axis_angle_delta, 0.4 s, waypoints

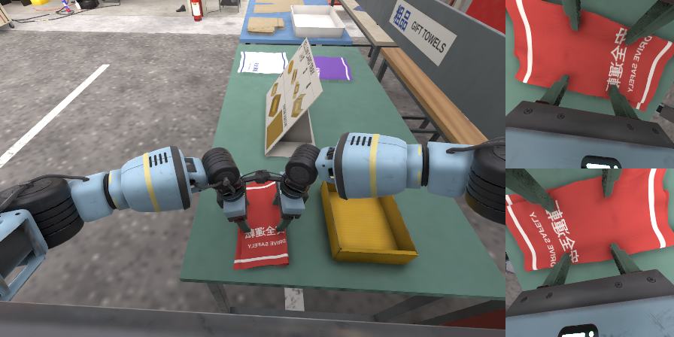R 479 -53 826, -2 19 -98, 99 10 0, 74. L 472 39 827, 3 -24 -97, -99 -10 0, 74. Base. Camera 143 4 1395, 66 3 -75, 5 -100 0

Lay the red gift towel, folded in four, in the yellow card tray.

right position: 0.0 0.1 -0.5; rotation: -0.47 -0.53 -0.71 0.3; gripper: 7.7
left position: 0.0 -0.1 -0.6
base: 0.0 0.0 0.0
